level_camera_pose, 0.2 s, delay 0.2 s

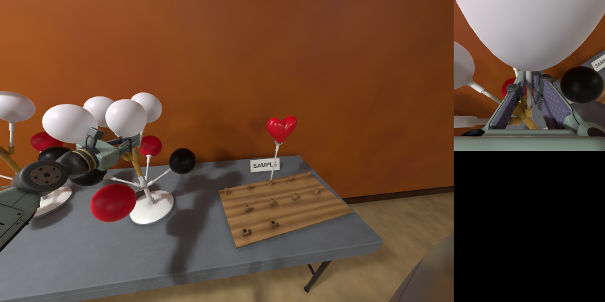R -334 244 481, 26 10 96, 89 36 -28, 11. Base. Camera 639, 0 52 85, 100 0 0
R416561370526510596589536472011 B500500500

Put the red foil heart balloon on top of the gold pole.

R417561370526510596589535472042
